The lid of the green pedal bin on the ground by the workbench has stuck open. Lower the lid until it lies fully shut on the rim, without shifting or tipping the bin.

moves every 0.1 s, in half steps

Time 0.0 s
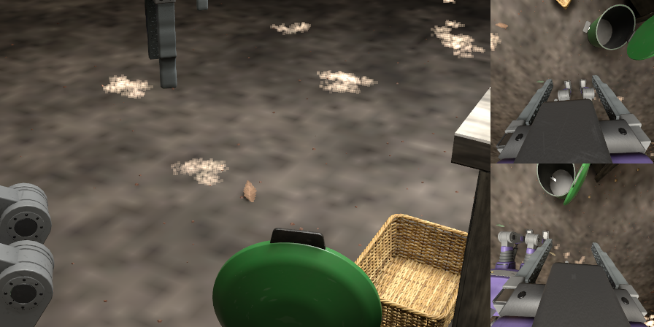C529 R477579458500600500525500403080e381496493 L482592567500600500525500403080e381504577

hold
R500504500 L500498500
R500512500e500510500 Le497508500
R500520500e501522501 Le496518501
R500526500e500532503 Le493526501
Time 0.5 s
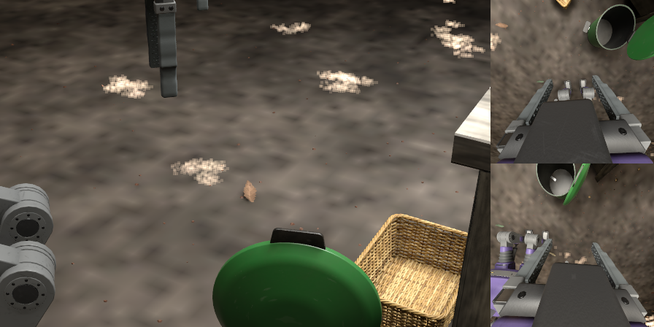C529 R477583458500600500525500403080e381498493 L482592567500600500525500403080e381506577

R500530500e500534503 Le493530501
R500532500e501536504 Le494532503
R500530500e501534504 Le494530503
R500524500e500526503 L500500500e496524501
R500514500e500516503 L500502500e499516501
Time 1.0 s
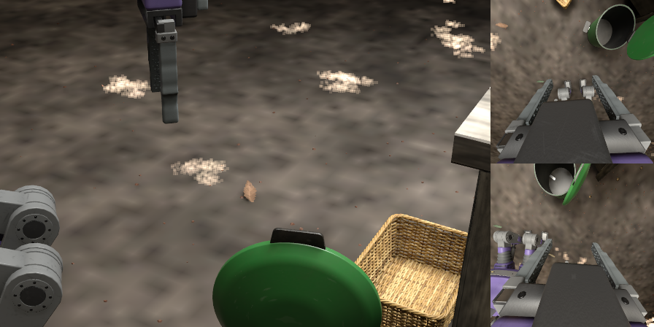C529 R477591458500600500525500403080e382507494 L482592567500600500525500403080e379514577

hold
hold
hold
R500502500
hold
R501504501
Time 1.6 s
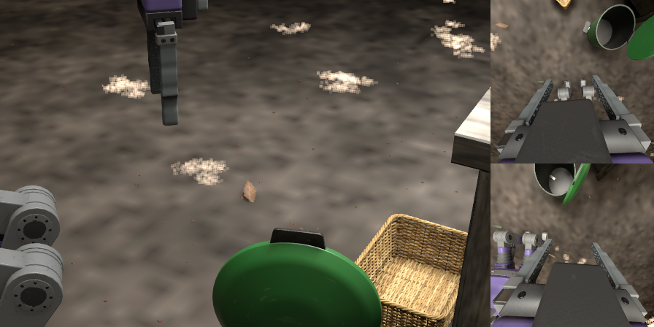C529 R477591458500600500525500403080e382508494 L482592567500600500525500403080e379515578

R510518505502504490500
R518536508504508478500 L500500500
R526556514505512466500
R536572519506516456500
R543582523507520448500
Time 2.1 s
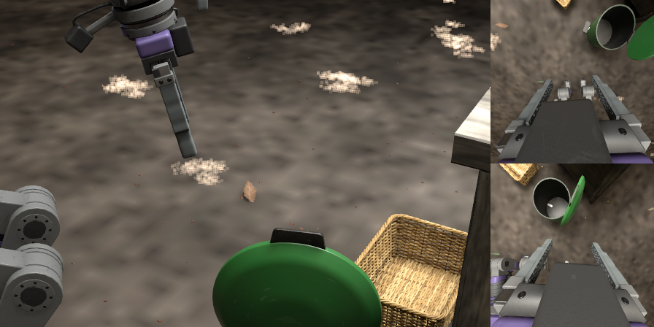C529 R485605462529596503514499401080e377507495 L482592567500600500525500403080e379515578

R543588523507522445500
R546590524509522444500
R548586521509520444500
R547578517507518448500
R543568515505518455500
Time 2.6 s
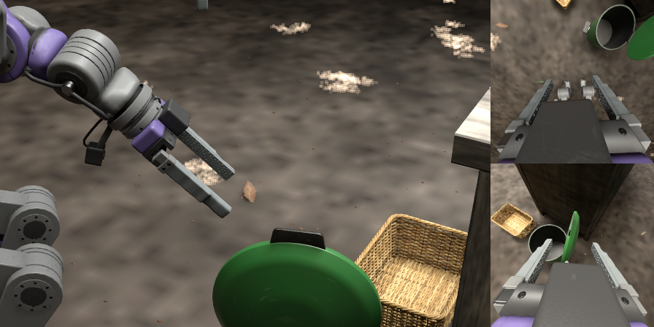C529 R496626467570572499496503400080e390510492 L482592567500600500525500403080e379515578

R536552510505514466500
R527534506504508478500
R513518502503504489500
hold
hold
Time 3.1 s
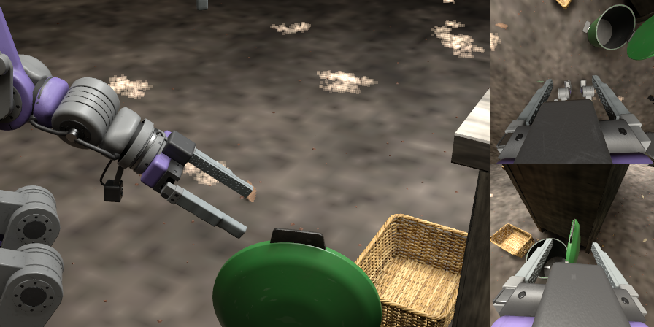C529 R502635469582557496489508401080e407518488 L482592567500600500525500403080e379515578

R500500500
R503502500499500501467
R518514500
R537528499
R547534498
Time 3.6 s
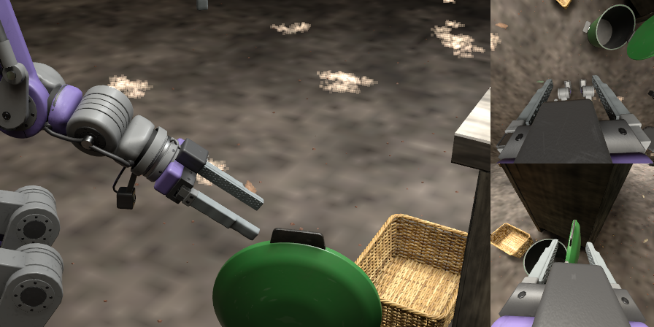C529 R508639469582558495489507401049e411521488 L482592567500600500525500403080e379515578

R547534501
R541528509496496501500
R534520520493494501500
R525512534490494501500
R517506546486490499500
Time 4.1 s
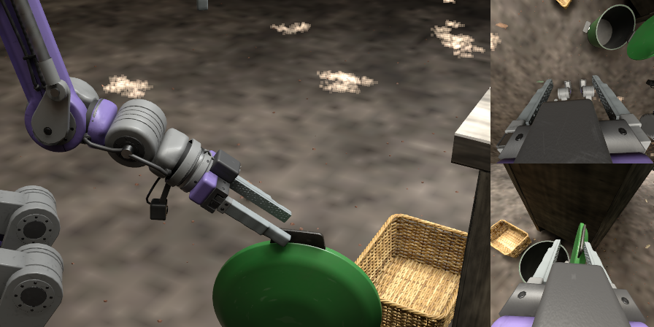C529 R517645474581558495494501400047e419528488 L482592567500600500525500403080e379515578

R513504556483488499500
R514508563480486502500
R516514572477484502500
R520518579474482502500
R520526585472480501500
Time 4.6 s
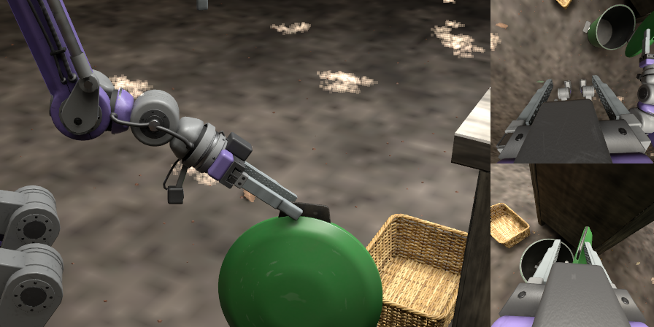C529 R522648494582557495509479403047e422531496 L482592567500600500525500403080e379515578

R520534585470478503500
R520540582470478503500
R520544576470478503500
R519548572470478503500
R515552567469478501500
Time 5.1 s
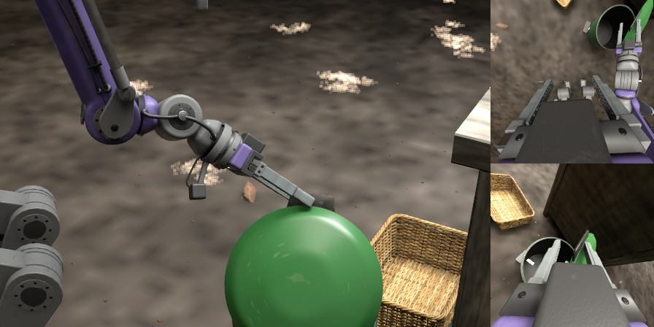C529 R527660515581558495529453417047e429541506 L482592567500600500525500403080e379515578

R512554562469478501500
R514556557470478503500
R512558552470478503500
R510560547470478503500
R509562543470478503500
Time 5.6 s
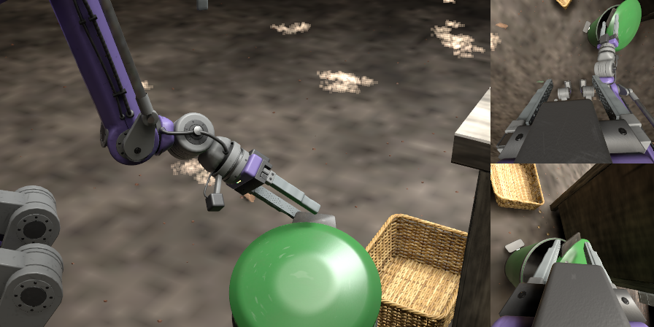C529 R530676530581558495545432442047e436557515 L482592567500600500525500403080e379515578

R509564537469478501500
R508564533469478501500
R507566529470478503500
R504566526470478503500
R503564521472480501500
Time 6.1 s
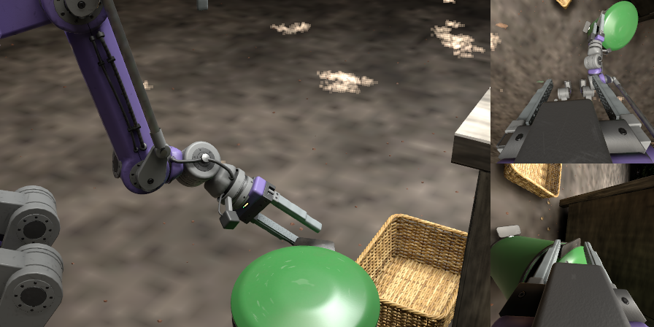C529 R532694538582558495555420474047e440574521 L482592567500600500525500403080e379515578

R502554514477484502500
R502544509482486500500
R503532506486490502500
R501524504490492501500
R500516503494494500500
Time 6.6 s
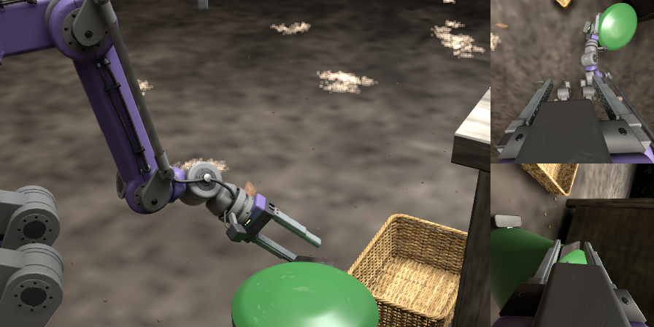C529 R532704540582558496557418492047e441586523 L482592567500600500525500403080e379515578

R501510501496496501500
R500508500496498501500
R500508500497498500500
R500508500497498500500
R500508500497498500500
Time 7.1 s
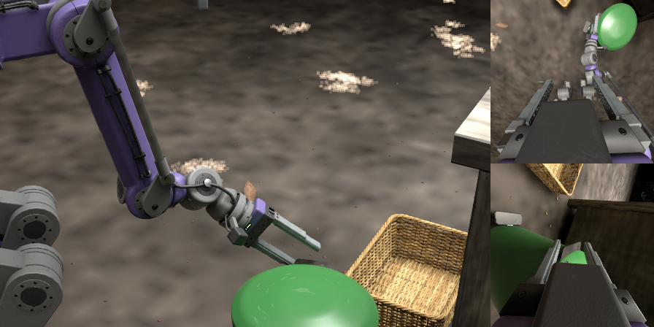C529 R532707540582558496558418496047e441588523 L482592567500600500525500403080e379515578

R501508501497498500500
R501508501497498500500
R499508501496498501500
R499506501496498501500
R500504500
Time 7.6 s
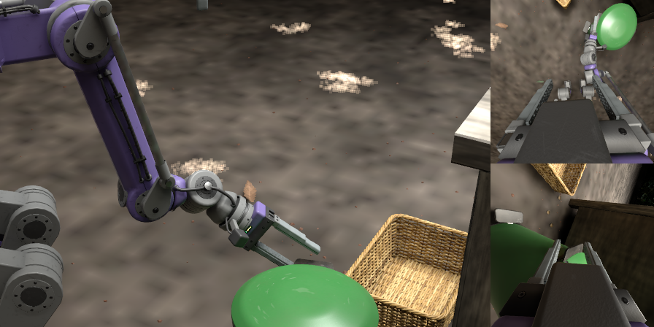C529 R532708540581558495558419500047e441590523 L482592567500600500525500403080e379515578

hold
hold
hold
R493494501500500500533
R484488501
R474482502
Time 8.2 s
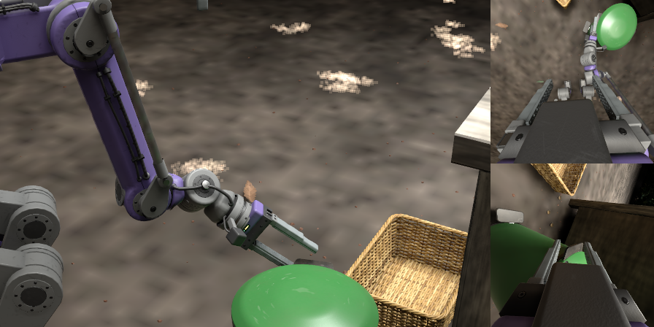C529 R531707540581558495558419500049e441589524 L482592567500600500525500403080e379515578

R467476503
R462458502
R456440502
R456428502
R462422502
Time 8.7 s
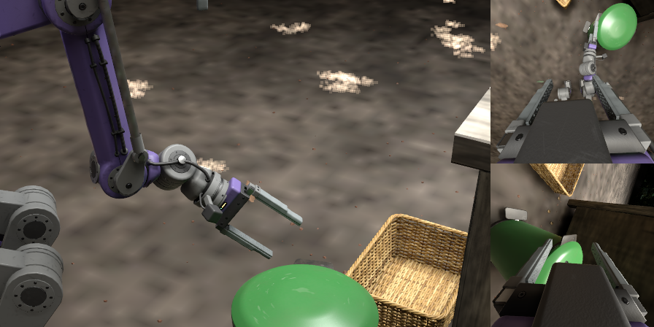C529 R520694541581558495558419500080e438574525 L482592567500600500525500403080e379515578

R466420501
R469422501
R474434502
R483452502
R492474500
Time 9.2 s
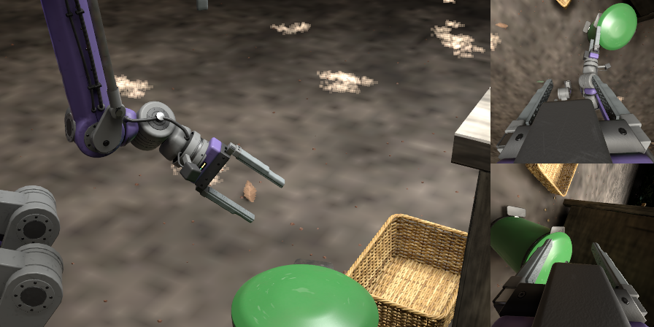C529 R512675541581558495558419500080e432555524 L482592567500600500525500403080e379515578

hold
hold
hold
hold
hold
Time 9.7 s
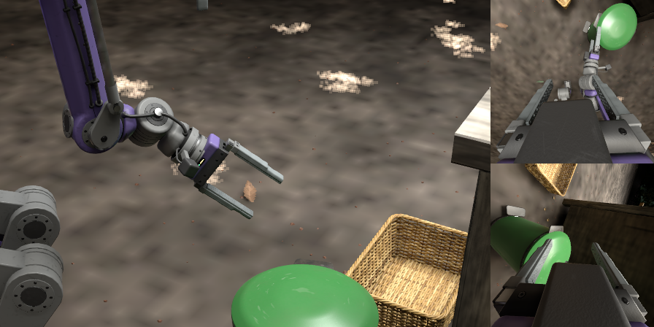C529 R512674541581558495558419500080e431554524 L482592567500600500525500403080e379515578

hold
hold
hold
hold
hold
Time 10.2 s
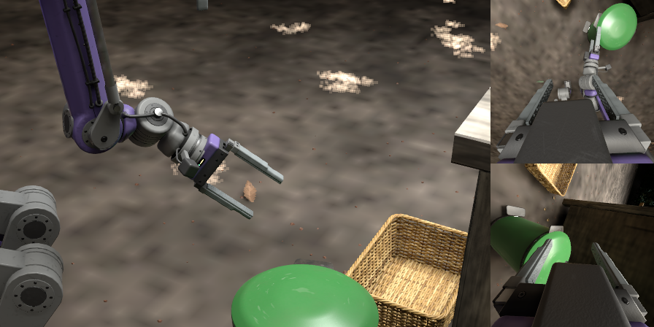C529 R512674541581558495558419500080e431554524 L482592567500600500525500403080e379515578

done
